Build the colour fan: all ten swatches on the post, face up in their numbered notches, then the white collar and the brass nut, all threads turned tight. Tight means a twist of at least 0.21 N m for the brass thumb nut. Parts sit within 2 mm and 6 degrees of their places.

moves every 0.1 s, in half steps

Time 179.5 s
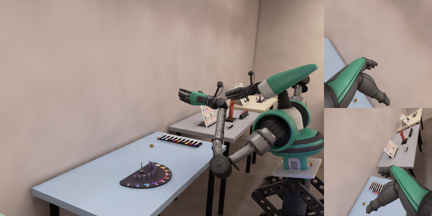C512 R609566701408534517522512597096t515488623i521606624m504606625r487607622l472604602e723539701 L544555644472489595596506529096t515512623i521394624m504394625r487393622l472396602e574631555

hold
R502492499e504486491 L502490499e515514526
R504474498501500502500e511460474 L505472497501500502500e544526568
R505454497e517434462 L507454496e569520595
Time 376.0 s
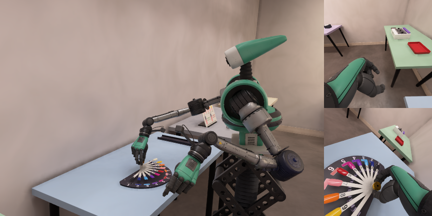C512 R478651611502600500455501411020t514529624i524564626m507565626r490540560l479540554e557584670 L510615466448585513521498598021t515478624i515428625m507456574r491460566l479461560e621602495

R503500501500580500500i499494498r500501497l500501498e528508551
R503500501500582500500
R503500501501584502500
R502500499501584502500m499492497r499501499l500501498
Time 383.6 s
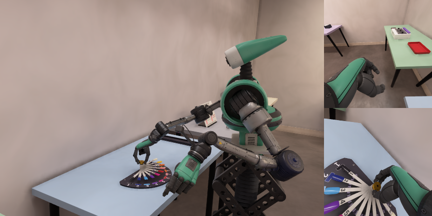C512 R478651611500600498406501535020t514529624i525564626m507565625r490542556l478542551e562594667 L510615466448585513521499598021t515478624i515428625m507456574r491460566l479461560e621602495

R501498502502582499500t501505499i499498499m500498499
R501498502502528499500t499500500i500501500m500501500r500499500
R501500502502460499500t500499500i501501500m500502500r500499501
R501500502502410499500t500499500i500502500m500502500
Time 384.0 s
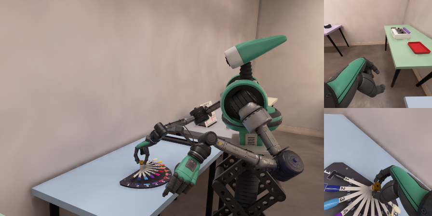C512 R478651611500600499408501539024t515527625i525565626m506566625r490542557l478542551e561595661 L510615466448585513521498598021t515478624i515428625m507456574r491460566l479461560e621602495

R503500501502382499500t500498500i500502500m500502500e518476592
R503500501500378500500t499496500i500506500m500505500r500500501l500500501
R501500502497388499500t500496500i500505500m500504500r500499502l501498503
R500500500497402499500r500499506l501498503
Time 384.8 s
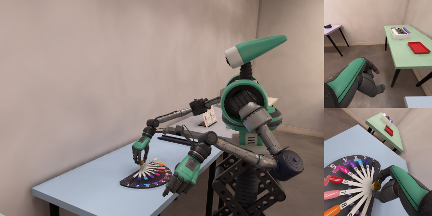C512 R478651611500600500445500417023t515529625i524567626m506567626r490540566l479539559e560585675 L510615466448585513521499598021t515478624i515428625m507456574r491460566l479461560e621602495

R499498498499420498500t500501500i500498500m500499500
R499498498500420500500t500506498i499495498m500498498r500500499l500500499
R500498500500422500500t500511497i499492498m500495498r500500497l500500498
R502498499498444501500t500515495i499492497m500494497l501500497
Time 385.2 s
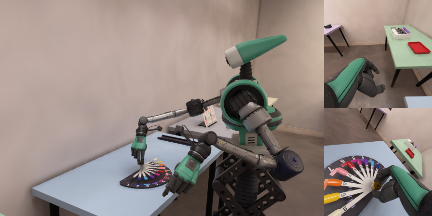C512 R478651611501600500496500400021t516529625i524565625m506565625r490540564l479539558e553583660 L510615466448585513521499598021t515478624i515428625m507456574r491460566l479461560e621602495

R502498499500472500500i499492498m500494498r500500497
R500498500501514502500m500494498r500500497l501501497
R500498500503548501500t502515496e525518579
R501498502501570502500r499500497l500500498
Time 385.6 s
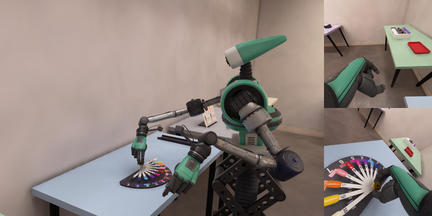C512 R478651611501600500481501402020t514529624i524564625m506565625r491540561l479540555e554583662 L510615466448585513521498598021t515478624i515428625m507456574r491460566l479461560e621602495

R501500502500576500500r499500497l500500498
R502500499498578501500
R502500499498580501500r500501498l500501498e529508548
R502498499498582501500
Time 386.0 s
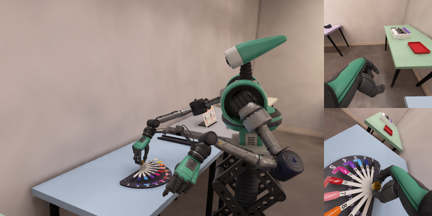C512 R478651611500600500432500426020t514530624i524565625m506565625r490541558l479540552e560585676 L510615466448585513521499598021t515478624i515428625m507456574r491460566l479461560e621602495

R502500499499584498500
R500500500499584498500r500501499l500501499
R500500500500592500500
R500500500502608499500
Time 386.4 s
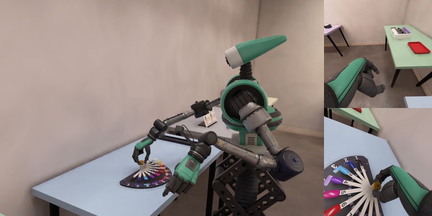C512 R478651611501600498402500479020t514530624i524565625m506566625r490542557l478541551e563589677 L510615466448585513521499598021t515478624i515428625m507456574r491460566l479461560e621602495

R498500501502622499500t504514496r500501499
R499498503502628499500e481528406
R499498503503610501500t502509498i499496499m500496499
R501498502503562501500t499502500i500499500m500499500r500499500
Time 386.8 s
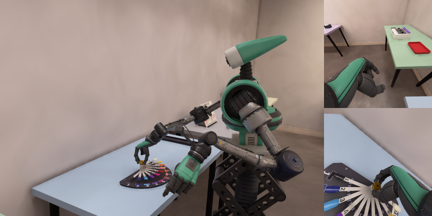C512 R478651611499600498416500554021t515529625i524565625m506565625r490542556l478542551e560595661 L510615466448585513521498598021t515478624i515428625m507456574r491460566l479461560e621602495

R501498502504518498500t499500500i500501500m500501500
Rt500499500i500502500m500502500
Rt500499500i500502500m500503500
Rt500499499i500503500m500503500
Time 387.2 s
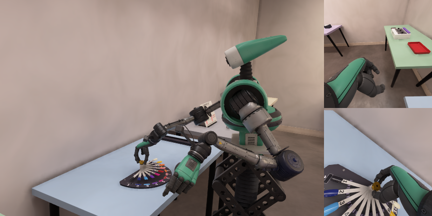C512 R478651611500600499417501556026t514527625i524567626m507568625r490541556l478542551e560595658 L510615466448585513521499598021t515478624i515428625m507456574r491460566l479461560e621602495

R500500500500500500500t500495499i500505500m500504500r500499502l500499502
Ri500504500r500499506l500499503
R500502500500466500500r500500505l501497504
R500502500500418500500t501499500r500500503l501499505e514488571
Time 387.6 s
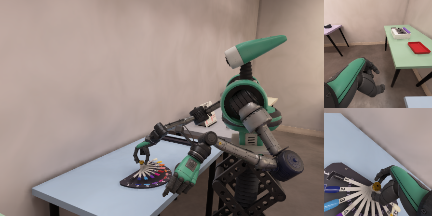C512 R478651611500600500410500543034t514522624i524571626m507571625r490541561l479539555e560595660 L510615466448585513521498598021t515478624i515428625m507456574r491460566l479461560e621602495

R502502504500386500500r500500502
R504500503499378498500r500500502l500500503
R503500501497388499500r500500502
R500498500498402501500r500500502l500500502e494464537
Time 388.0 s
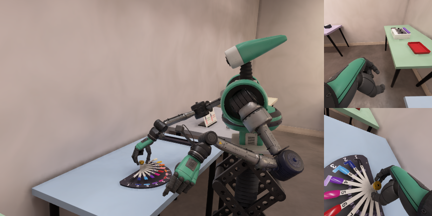C512 R479652611501600500406501465034t515522624i524571626m507571625r490541564l479539559e563590675 L510615466448585513521499598021t515478624i515428625m507456574r491460566l479461560e621602495

R497498499498410501500i500497500m500498500r500500502
R497498499498416501500t500504501i500494500m500495500
R498498501497418499500m500495500
R498496501497420499500t500504500i499494500m500495500
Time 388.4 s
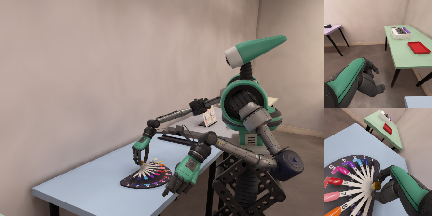C512 R478652611501600500442501419026t515525625i524566626m507567626r490541565l479539560e560585676 L510615466448585513521499598021t515478624i515428625m507456574r491460566l479461560e621602495

R498496501498420501500t500506500i499498500m500494500
R500498500500422500500t500506500m500500499
R500500500500422500500t500501500i500497499m500498499
R502498499500436500500t500505498i500493498m500495498l500500499
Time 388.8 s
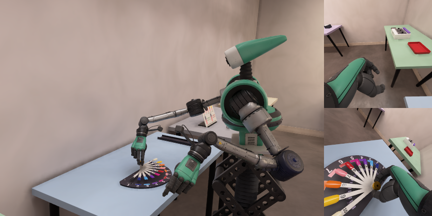C512 R478651611501600500492500400023t515527625i524566626m506566625r490541565l479539560e554584662 L510615466448585513521499598021t515478624i515428625m507456574r491460566l479461560e621602495

R502498499500464500500t500510497i499491498m500492498r500500497l501500497
R499500503500502500500i499494499m500494499
R499500503501540502500t500511497l501500497e520512566
R502500504501564502500m499496498r500500497l501500498
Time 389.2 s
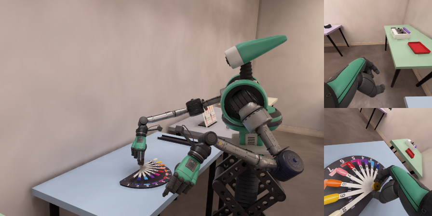C512 R478651611500600500484501401022t515528624i524564626m507565626r491540562l479539556e553583660 L510615466448585513521498598021t515478624i515428625m507456574r491460566l479461560e621602495

R502502504500574500500t500512496i499494498m499494497l500500498
R501502502500578500500t501513497i499493498m499492497r499500497l500500498
R501502502500582500500t502514496i499492497r499500497l500500498e528510555
R501500502498582501500m500492497l500501498
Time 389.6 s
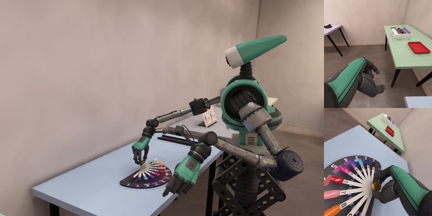C512 R478651611501600500435501424020t514529624i524563625m506565625r490540559l479539554e559584675 L510615466448585513521498598021t515478624i515428625m507456574r491460566l479461560e621602495

R501500502500582500500r500501498l500501498
R501500502500582500500t503513496r500501498l500501498
R501500502501584502500
R501500502501598502500
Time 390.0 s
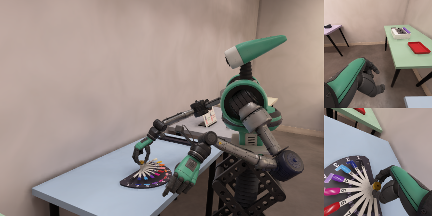C512 R478651611501600499406501465020t514529624i525564625m506565625r490541557l478541552e562587677 L510615466448585513521498598021t515478624i515428625m507456574r491460566l479461560e621602495

R501500502503614501500t503513497i498492498r500502499l500501499
R501500502502626499500
R501500502503622501500t502511497i498493498m500494498r500501500e478518399
R501498502503580501500t500504499i499498500m500498500r500499500
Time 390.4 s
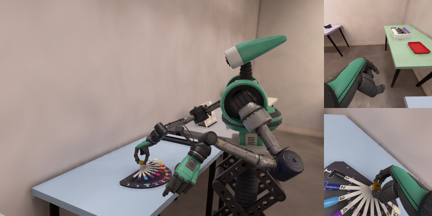C512 R478652611500600499415500552021t515529624i524564625m506564625r490543556l478542551e560594662 L510615466448585513521499598021t515478624i515428625m507456574r491460566l479461560e621602495

R501498502503526501500t499500500i500501500m500501500l500499501
R501500502500460500500t499499500m500502500r500499500
R501500502499410498500t500499500i501502500m500502500
R503500501499382498500t500499500i500502500m500503500e518476592
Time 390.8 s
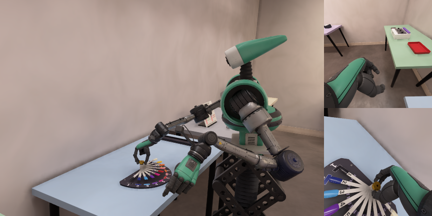C512 R478652611501600499402501521025t515526624i525567626m506567626r490541556l478541552e561593666 L510615466448585513521499598021t515478624i515428625m507456574r491460566l479461560e621602495

R502500499500376500500t500496500i500505500m500505500r500500501l501500501
R501498497498388501500i499505500r500498503l501498503
R499498498497402499500r500499506l501499505
R497496499497412499500t500504500i499495500m500496500r500500508l501499507
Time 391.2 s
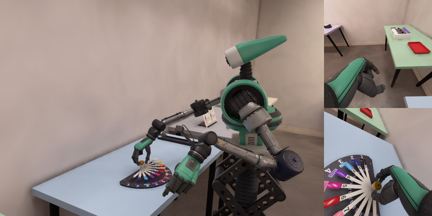C512 R479652611502600501414502448033t515523624i524571626m506571626r490540561l479539556e562587677 L510615466448585513521498598021t515478624i515428625m507456574r491460566l479461560e621602495

R498496501498414501500t500506500m500494500
R498496501496416502500i500493500l500500503
R497496499496418502500t500505500i500498500m500499500r500500501
R499498498498420501500t500504500
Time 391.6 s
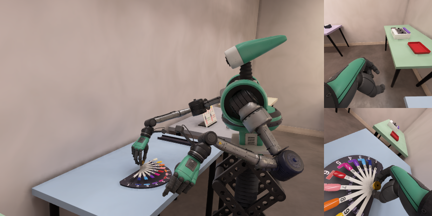C512 R478652611501600500457500410023t515528625i524567626m506567626r490541566l479539560e559585673 L510615466448585513521499598021t515478624i515428625m507456574r491460566l479461560e621602495

R499496498500420500500t500503499i499495499m500497499
R499496498500422500500t501508498i499492498m500494498r500500498l500500498
R499496498500444500500t501513496i499490497m500491497r500500497l501500497
R500498500500472500500t500514495m500493497
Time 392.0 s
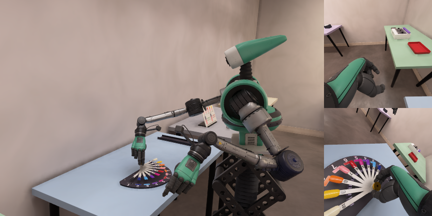C512 R478651611501600500500500400020t516529625i524564625m506564625r490540563l479539558e552582656 L510615466448585513521499598021t515478624i515428625m507456574r491460566l479461560e621602495

R501498502501514502500t500516495i499492498m500494498r500500497l501501497
R501500502501550502500r500500497
R502500504500570500500l500500498e536518596
R501500502500576500500r500500497l500500498
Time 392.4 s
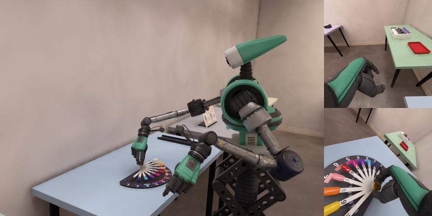C512 R478651611501600500467501406020t514529624i524564626m506565626r490540560l479540555e556585666 L510615466448585513521499598021t515478624i515428625m507456574r491460566l479461560e621602495

R503500501500578500500
R503500501498580501500t503515496m500492497r500501497l500501498
R503500501500582500500e519502533
R503500501500582500500
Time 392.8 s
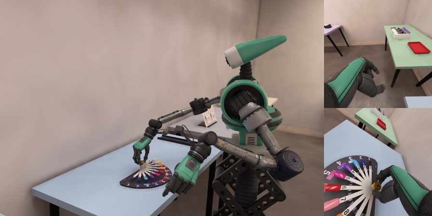C512 R478651611501600500422501438020t514530624i524564626m506565626r491541557l479541553e561584677 L510615466448585513521499598021t515478624i515428625m507456574r491460566l479461560e621602495

R503500501500582500500r499501499l500501498
R501500502500588500500
R500500500502604499500
R500500500502618499500i498491497r500501499e489532434
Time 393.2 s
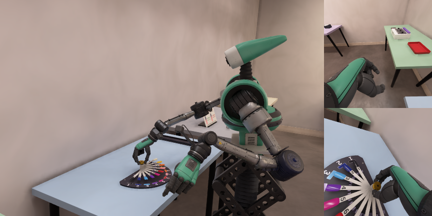C512 R478651611501600499400501499020t515530624i524564626m506565626r490542557l478541551e562589675 L510615466448585513521499598021t515478624i515428625m507456574r491460566l479461560e621602495

R499500503503626501500
R499500503503614501500t501509497i499494498m500495498
R501498502503568501500t500503499i500499500m500499500
R501498502504508498500t500501500i500501501m500502501r500499501
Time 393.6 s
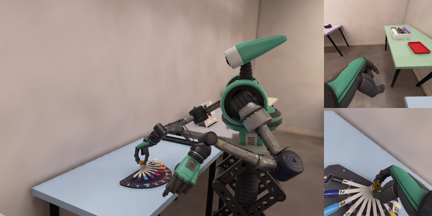C512 R478652611499600499418500557022t514528624i524565626m506565626r490543556l478541551e559594659 L510615466448585513521498598021t515478624i515428625m507456574r491460566l479461560e621602495

R502500504501444497500t500499500i500502500m500502500e507488553
R502500504501400497500t500499500i500502500m500503500
R504500503500378500500t500498500i500503500
R502500499498380501500t500495500i500507500m500505500r500499502l500499501e511466571
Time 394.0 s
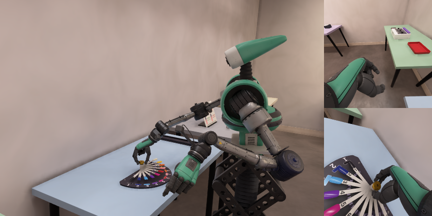C512 R479652611501600500400501492027t515526624i524568626m506568626r490542557l478541551e562591672 L510615466448585513521499598021t515478624i515428625m507456574r491460566l479461560e621602495

R500500500497394499500t500496500i499506499r500500504l500499503
R498498501497408499500i499503499r500499503l501497504
R500498500498416501500t500506500i500493500m500494500r500499507l501498508
R498498501498420501500t500506500i500495500m500494500r500499506e485480492
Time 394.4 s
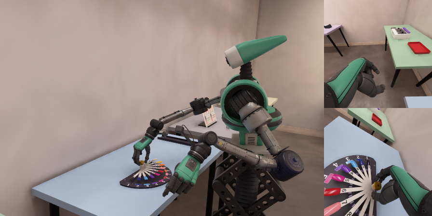C512 R479652611501600500425501434028t515526624i524569626m506569626r490540563l479538558e561584678 L510615466448585513521499598021t515478624i515428625m507456574r491460566l479461560e621602495

R498498501498422501500i500494500m500494500
R498498501499424498500t500505500i500494500m500499499l500501501
R500498500500422500500i500499500
R500498500500422500500t500504499i499497499m500496499
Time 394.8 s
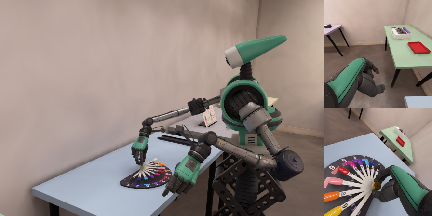C512 R478651611501600500470501405023t515529625i524567626m506567625r490540566l479539560e557584670 L510615466448585513521499598021t515478624i515428625m507456574r491460566l479461560e621602495

R498498501498424501500t501509497i499495498m500492498r500500497l500500498
R499498498498444501500t501513496i499492498m500490497l501500497
R502498499500472500500t500513496i499493498r500500497
R501498502503512501500t500515495r500500497l501501497
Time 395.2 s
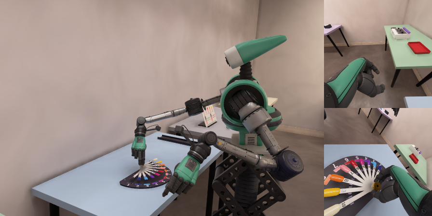C512 R478651611501600500501500400021t516529624i524564625m507565625r490540563l479539557e551581656 L510615466448585513521498598021t515478624i515428625m507456574r491460566l479461560e621602495

R501500502503548501500r500500497
R501500502500570500500r500500497l500500498e533514595
R501500502500578500500t500514496r500500497l500500498
R503500501500580500500e530504568
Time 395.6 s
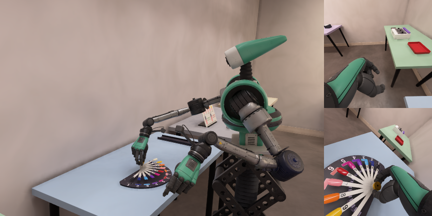C512 R478652611501600501454501411020t514530624i524565625m507565626r490540559l479540554e557583671 L510615466448585513521499598021t515478624i515428625m507456574r491460566l479461560e621602495

R502500499498582501500t501514496m499491497r500501498l500501498e535520547
R503500501498584501500e530526527
R501500502500584500500
R501500502500586500500t503514496r499501499l500501498
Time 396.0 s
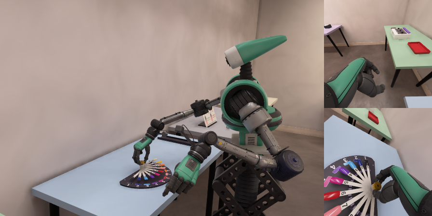C512 R478651611501600499413500450020t514530624i524565625m506565626r490541558l479541552e562587677 L510615466448585513521499598021t515478624i515428625m507456574r491460566l479461560e621602495

R500500500502594499500
R500500500502608499500
R499500503502622499500i499493498r500501499
R499498503503628501500e480524404
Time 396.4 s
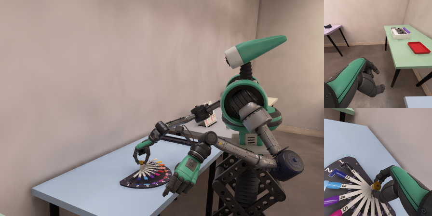C512 R478652611501600498403501525020t516530624i524565625m506565626r490542556l478542551e563594669 L510615466448585513521499598021t515478624i515428625m507456574r491460566l479461560e621602495

R501498502503606501500t500508498i499496499m500495498
Rt499501500i499500500m500501500r500499501
Rt499500500i500501500m500502500
Rt500499500i500502500m500502500
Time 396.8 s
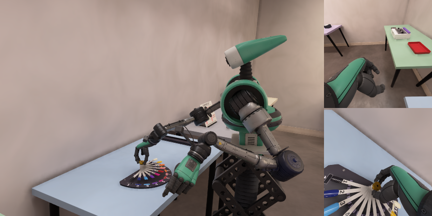C512 R479652611500600499418500557024t515528625i524566625m506566626r490541557l478542551e560595658 L510615466448585513521498598021t515478624i515428625m507456574r491460566l479461560e621602495

Rt500499499i500502500m500502500
Rt500498499i500503500m500503500
Rt500495500i500505500m500505500r500500502l500500502
R500500500500498500500i500503500m500504500r500499504l500499503
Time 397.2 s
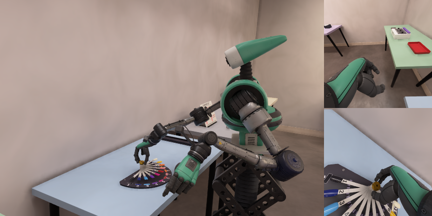C512 R479652611500600499418500557032t515524624i524571625m506571626r490541558l478541552e560595658 L510615466448585513521498598021t515478624i515428625m507456574r491460566l479461560e621602495

R500500500500466500500m500502500l501498506
R499502498500418500500r500500506l500499504e513488570
R500502500500386500500l500500503
R500500500499376498500l500500502
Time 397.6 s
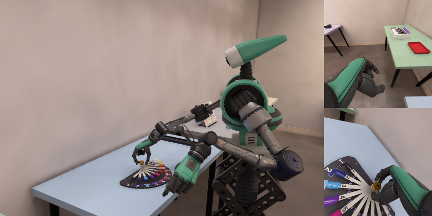C512 R478652611501600500400501503034t515522624i524571625m506572626r490541564l478540557e562593669 L510615466448585513521499598021t515478624i515428625m507456574r491460566l479461560e621602495

R500498500497386499500r500500502
R498496501498400501500l500500501
R500498500498412501500t500502500i500498500m500497500l501499502
R500498500497416499500t500505500i500495500m500494500e480468501
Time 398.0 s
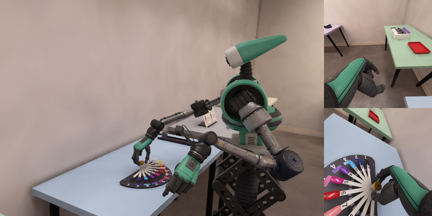C512 R479652611501600501421501438032t515523624i524570625m506570626r490540566l479539559e562587677 L510615466448585513521498598021t515478624i515428625m507456574r491460566l479461560e621602495

R498498501497416499500i500495500
R496496502498416501500t500504500i500495500m500494499
R497498499497420499500t500504500i500495500m500494499
R499498498499422498500t500504500i500499500m500499500
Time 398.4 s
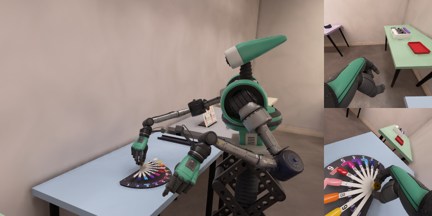C512 R478652611501600500467501406023t516527625i524565626m506564626r490540566l479539560e557585670 L510615466448585513521499598021t515478624i515428625m507456574r491460566l479461560e621602495

R500498500500424500500t500502499i500498499m500499499
R500496500498438501500t500507498i499496499m500497498r500500499l500500499
R502496499498464501500t500512496i499493498m500493497r500500497l500500497
R500498500501500502500t500512497m500494498l501500497
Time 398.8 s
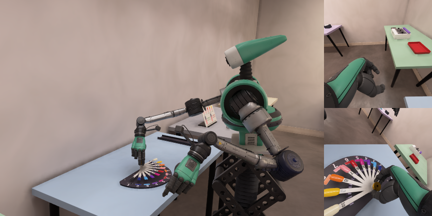C512 R478652611501600500502500400021t515528624i524564625m506564625r490540564l479539558e551581654 L510615466448585513521498598021t515478624i515428625m507456574r491460566l479461560e621602495

R499500503503538501500t501514496m500494498r500500497
R501498502502562499500t501512497i499496499m500496499r500500497l501501497e530520590
R501498502500570500500t501510498i499497499m500497499
R502500499498574501500t501510497i499495498m500495498r500500497l500500498
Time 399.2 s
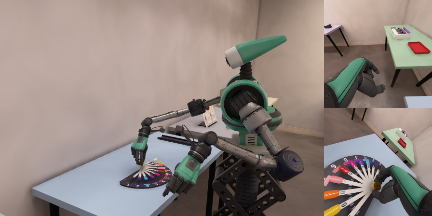C512 R478652611501600501461501408021t515529624i524564625m506564625r490540561l479540554e556585668 L510615466448585513521498598021t515478624i515428625m507456574r491460566l479461560e621602495

R502500499499578503500t502509498i499496499m500495498r500500497l500500498e532510558
R502500499498582501500t502510497i499495499l500500498
R502500499500582500500t502512497m500494498r500501498l500501498
R502500499500584500500t503514497i499494499
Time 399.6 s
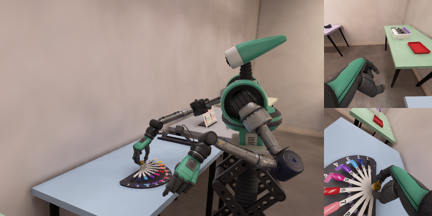C512 R478652611501600500418501443021t514529624i524564625m506564625r491541558l479540552e561586677 L510615466448585513521499598021t515478624i515428625m507456574r491460566l479461560e621602495

R502500499500586500500i499494498r499501498l500501499
R502500499500598500500r499501499l500501499
R500500500502614499500t503513496m500493497
R500500500502626499500t503512496i499493498r500502499
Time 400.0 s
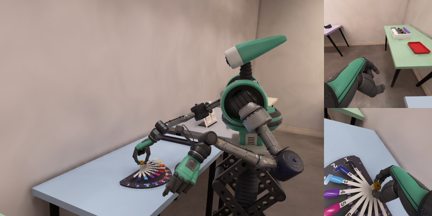C512 R478652611501600499401501511020t515529624i524564625m506564625r490542557l478541551e562592672 L510615466448585513521499598021t515478624i515428625m507456574r491460566l479461560e621602495

R498498501503626501500t502511497i499494499m500494498r500501499
R500498500503586501500t501505499i499498499m500498499
R500498500503534501500t500501500i500501500m500501500r500499501
R501500502502468499500t501500500i500502500m500502500e502490530
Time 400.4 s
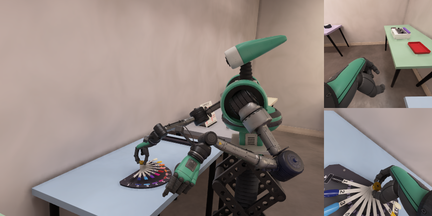C512 R478652611499600499416500554023t514527624i524565625m506565625r490542557l478541551e560595658 L510615466448585513521498598021t515478624i515428625m507456574r491460566l479461560e621602495

R501500502501414497500t501499500i500503500m500502500
R501500502501384497500t500498500i500503500m500502500
R504502503499378498500t499496500i500505500m500504500l500500501e512470581
R501500502497388499500t500496500m500504500r500498503l500499501
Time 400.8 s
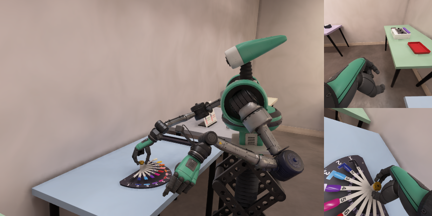C512 R479652611501600500402501479030t515524624i524570625m506569625r490541557l478541551e563591673 L510615466448585513521499598021t515478624i515428625m507456574r491460566l479461560e621602495

R501500502499402498500r500499506l500498505
R498498501499412498500t500504500i500498500m500497500r500499508l501498508
R498498501497416499500t500506500i500496500m500495500e482474496
R498498501497418499500t500506500i500496500m500495500
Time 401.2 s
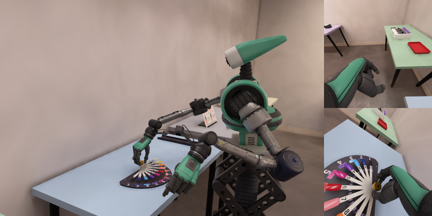C512 R478652611501600501432501426025t515527624i524568625m506567625r490540565l479539559e560585677 L510615466448585513521499598021t515478624i515428625m507456574r491460566l479461560e621602495

R498498501498420501500t500505500i500496500m500495500
R498498501497422499500t500500499i500496500m500499500
R500498500499424498500i500496500
R500500500500424500500t500504499i499499500m500498499
